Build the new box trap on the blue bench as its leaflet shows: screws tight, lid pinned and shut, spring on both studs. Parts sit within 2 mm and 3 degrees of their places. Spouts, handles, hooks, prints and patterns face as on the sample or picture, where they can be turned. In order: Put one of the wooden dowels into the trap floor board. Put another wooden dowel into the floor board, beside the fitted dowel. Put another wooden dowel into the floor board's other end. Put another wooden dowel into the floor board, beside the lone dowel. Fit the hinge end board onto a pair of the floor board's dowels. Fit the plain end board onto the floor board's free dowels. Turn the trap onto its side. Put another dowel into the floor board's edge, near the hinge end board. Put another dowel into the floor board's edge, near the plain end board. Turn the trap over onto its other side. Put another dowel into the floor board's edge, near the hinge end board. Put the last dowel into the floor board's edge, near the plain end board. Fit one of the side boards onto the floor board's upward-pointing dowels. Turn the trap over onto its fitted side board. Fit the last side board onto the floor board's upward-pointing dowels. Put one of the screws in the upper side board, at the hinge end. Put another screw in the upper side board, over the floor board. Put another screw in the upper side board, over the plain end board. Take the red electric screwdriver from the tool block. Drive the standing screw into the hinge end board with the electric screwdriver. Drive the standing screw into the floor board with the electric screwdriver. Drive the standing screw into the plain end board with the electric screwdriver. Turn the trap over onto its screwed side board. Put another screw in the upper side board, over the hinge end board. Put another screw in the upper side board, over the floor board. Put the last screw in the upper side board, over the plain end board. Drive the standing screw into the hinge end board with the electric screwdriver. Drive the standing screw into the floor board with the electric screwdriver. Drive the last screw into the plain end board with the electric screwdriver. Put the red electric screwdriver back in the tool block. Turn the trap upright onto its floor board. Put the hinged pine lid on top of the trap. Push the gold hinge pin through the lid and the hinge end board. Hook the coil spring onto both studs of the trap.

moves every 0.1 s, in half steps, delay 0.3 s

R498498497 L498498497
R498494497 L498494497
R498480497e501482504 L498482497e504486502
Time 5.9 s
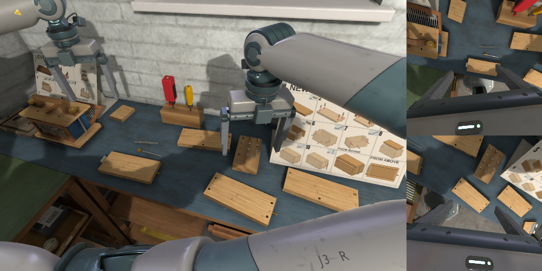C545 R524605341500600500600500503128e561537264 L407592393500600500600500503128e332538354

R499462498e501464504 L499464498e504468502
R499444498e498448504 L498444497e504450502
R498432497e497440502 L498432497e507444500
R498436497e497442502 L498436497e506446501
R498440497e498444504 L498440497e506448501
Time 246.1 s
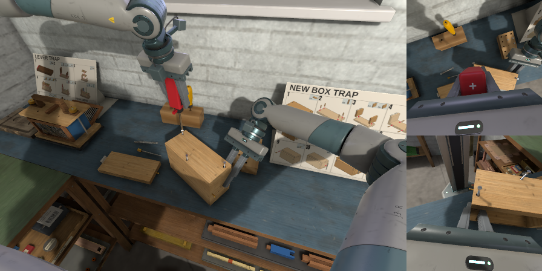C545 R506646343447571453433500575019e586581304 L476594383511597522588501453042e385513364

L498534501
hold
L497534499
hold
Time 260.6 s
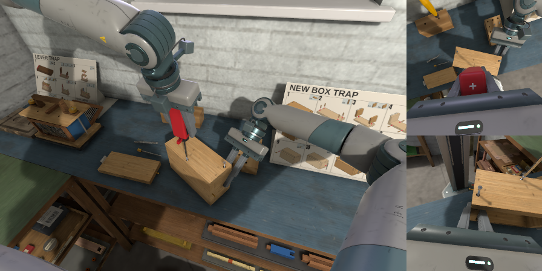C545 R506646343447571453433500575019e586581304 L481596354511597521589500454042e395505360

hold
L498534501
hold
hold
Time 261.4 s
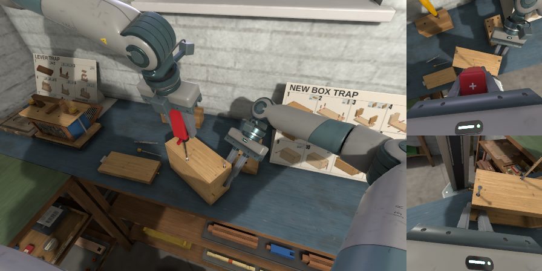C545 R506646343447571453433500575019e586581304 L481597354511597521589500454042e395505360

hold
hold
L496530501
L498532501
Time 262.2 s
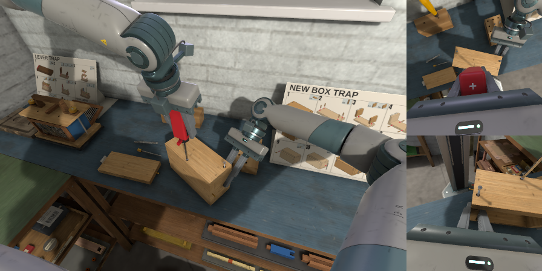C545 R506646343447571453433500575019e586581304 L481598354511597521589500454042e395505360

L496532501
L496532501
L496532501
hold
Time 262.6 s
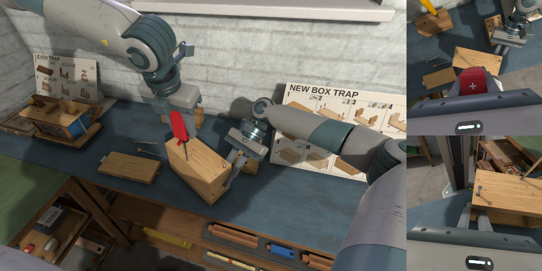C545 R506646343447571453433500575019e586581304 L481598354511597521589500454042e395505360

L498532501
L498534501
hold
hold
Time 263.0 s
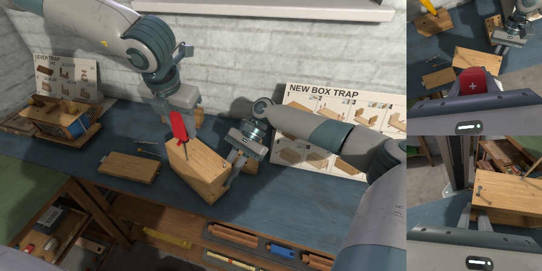C545 R506646343447571453433500575019e586581304 L480598354511597521589500454042e395506360

hold
hold
hold
hold
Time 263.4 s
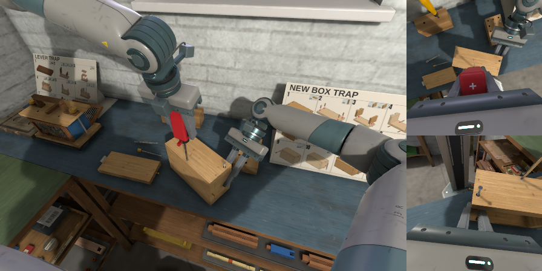C545 R506646343447571453433500575019e586581304 L481598354511597521589500454042e395506360

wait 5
L496518501
L496500501
L498470501
L500442500e489478485
L511434494500508500500e498474482
L528448484500516500500
L561472475500534500500
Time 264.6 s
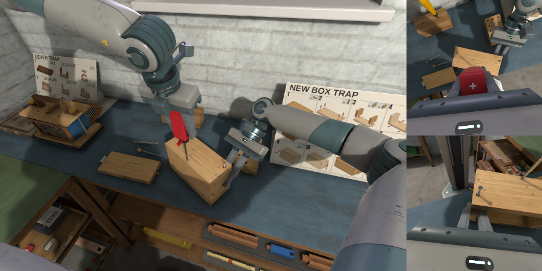C545 R506646343447571453433500575019e586581304 L481598354511597520588500453042e394506360

L593490469500548500500
L618498462500560500500e596532514
L625502458500564500500e601536510
L604500463501554497500e582532506
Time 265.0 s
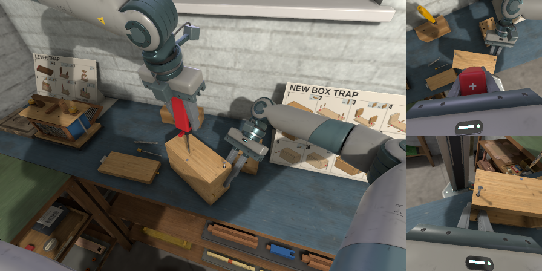C545 R506646343448571453433500575019e586581304 L485589353513597519584500445042e396502358

L573498471501540497500e557526506
L537498483
L514498491501510497500
hold
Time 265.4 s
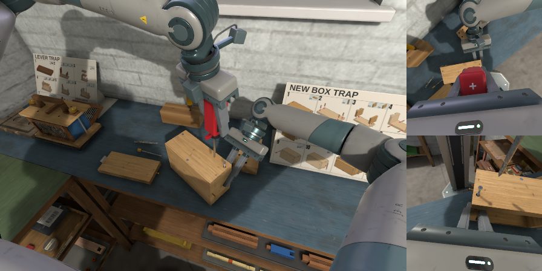C545 R506646343448571453433500574019e586581304 L505589347517598514560501420042e412507359

hold
hold
L497506499
L497514499497500499500
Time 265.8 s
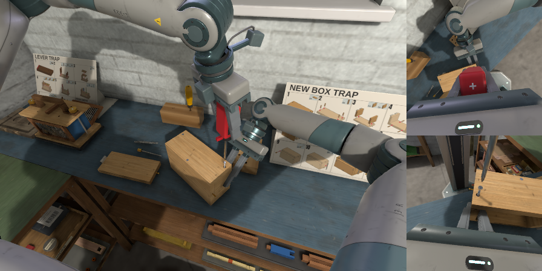C545 R506646343448571453433500574019e586581304 L510589345520597513552500415042e416509359

L497520499
L497518499
L497514499
L497510499
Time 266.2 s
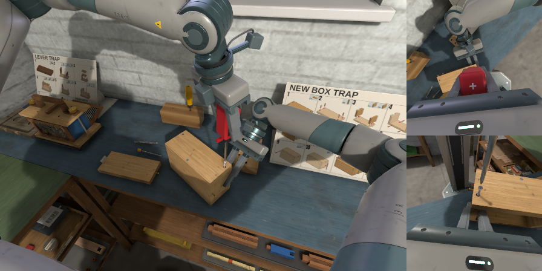C545 R506646343448571453433500574019e586581304 L510590345520597512552500415042e416509360

L496510499
L497510499
hold
hold
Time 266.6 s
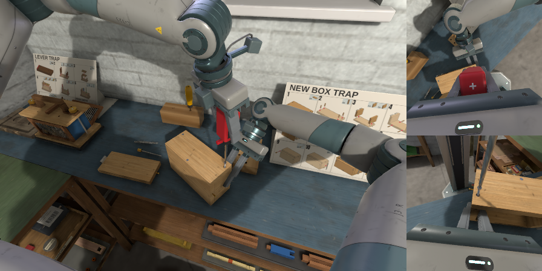C545 R506646343448571453433500574019e586581304 L510592345521597512552499415042e416511361

hold
L497514499
L497520499
L496526499
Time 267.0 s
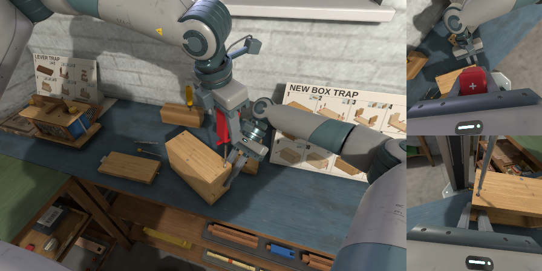C545 R506646343447571453433500575019e586581304 L510593345520597512552499415042e416511361

L496532499
L496534499
hold
L497534499
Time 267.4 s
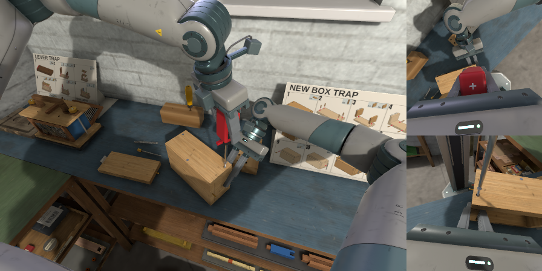C545 R506646343447571453433500575019e586581304 L510593345521597512552499415042e416511361

hold
L497534499
hold
L498534501
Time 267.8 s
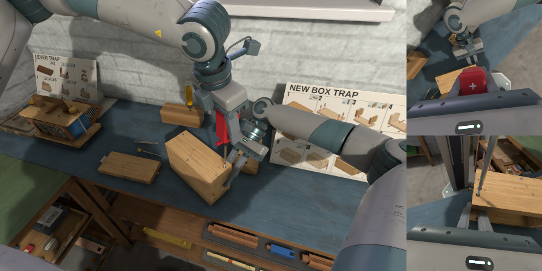C545 R506646343448571453433500575019e586581304 L510593345521597512552499415042e416512361

hold
L498534501
hold
L497534499
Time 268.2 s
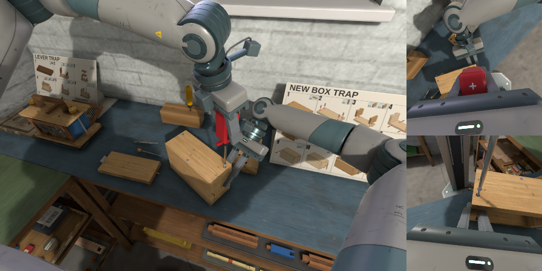C545 R506646343448571453434500575019e586581304 L510594345521597512553499415042e416512361

hold
L499534498
hold
L499534498500502500500
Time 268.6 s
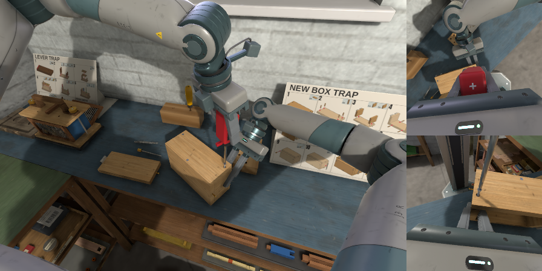C545 R506646343448571453434500575019e586581304 L510594345520597512553499415042e416512361

hold
L498534501
hold
L498534501
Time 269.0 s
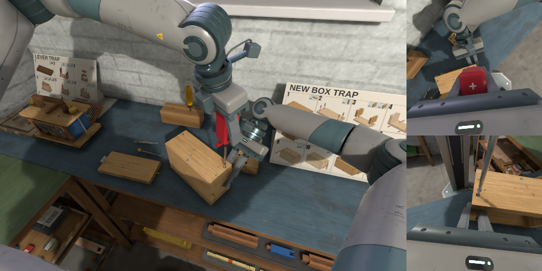C545 R506646343448571453434500575019e586581304 L510595345520597512553500415042e417512361

hold
hold
hold
L498534501
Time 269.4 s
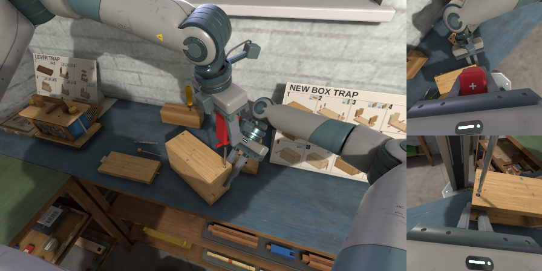C545 R506646343448571453434500575019e586581304 L510595345520597512553500415042e417512361

hold
hold
L498534501
hold
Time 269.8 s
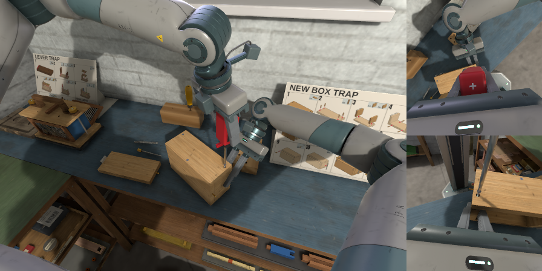C545 R506646343448571453434500575019e586581304 L510595345520597512553500415042e417513362

hold
L499534498
hold
hold
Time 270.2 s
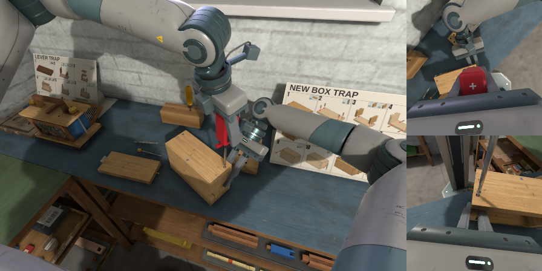C545 R506646343448571453434500575019e586581304 L510596345520597512553499415042e417513362

L498534501
hold
L498534501
hold
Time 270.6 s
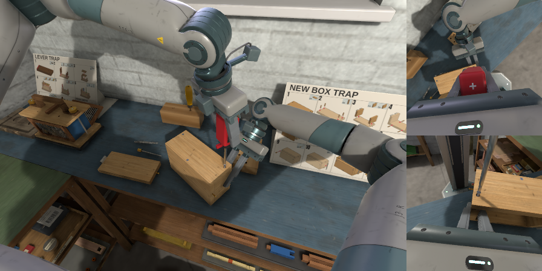C545 R506646343448571453434500575019e586581304 L510596345520597513553500415042e417513362

Le506514506
L498534501
hold
L497534499
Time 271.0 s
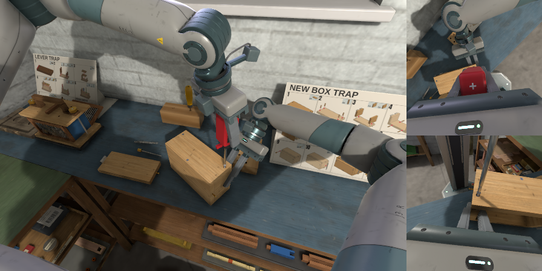C545 R506646343448571454434500575019e586581304 L510596345520597512553500415042e417513362

hold
L500534500
L500534500
hold
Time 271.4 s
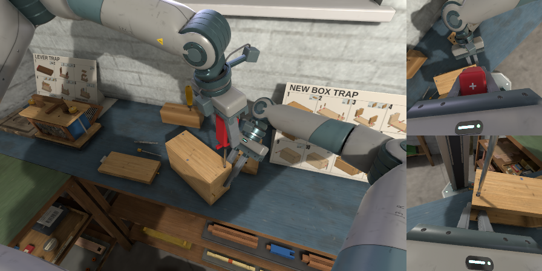C545 R506646343448572454434500575019e586581304 L510597345520597512553499415042e417512361

L498534501
hold
hold
hold
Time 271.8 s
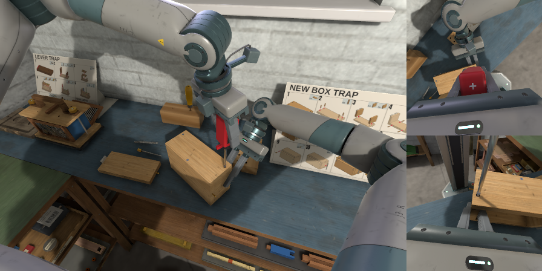C545 R506646343448572454434500575019e586581304 L510597345520597512553500416042e417513361

hold
hold
hold
hold
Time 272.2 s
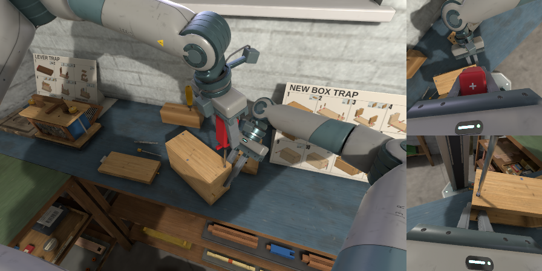C545 R506646343448572454434500575019e586581304 L510597345520597512554499416042e417513362

L499532498
hold
L499532498
hold
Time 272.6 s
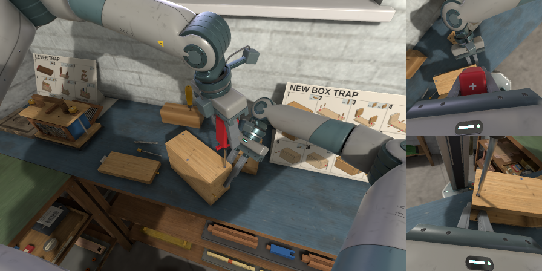C545 R506646343448572454434500575019e586581304 L510598345520597512554499416042e417513362

L498534501
hold
hold
L498534501
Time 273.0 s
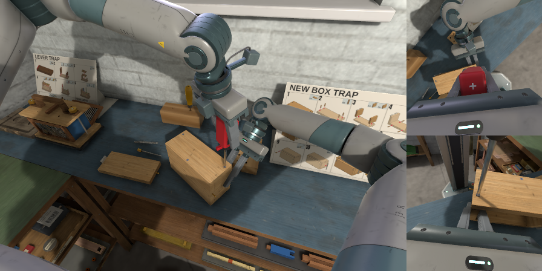C545 R506646343448572454434500575019e586581304 L510598345520597513554500416042e417513362

hold
L499534498
hold
L500534500
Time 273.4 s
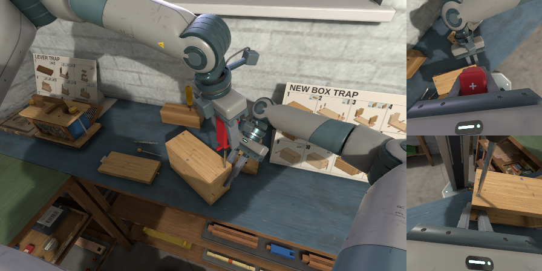C545 R506646343448572454434500575019e586581304 L510598345520597512554499416042e417513362

hold
L498534501
hold
hold
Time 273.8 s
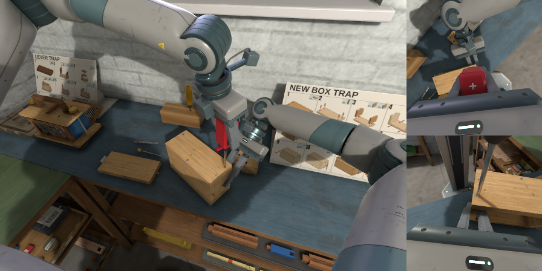C545 R506646343448572454434500575019e586581304 L510598345520597513554500416042e418513362

hold
hold
hold
hold
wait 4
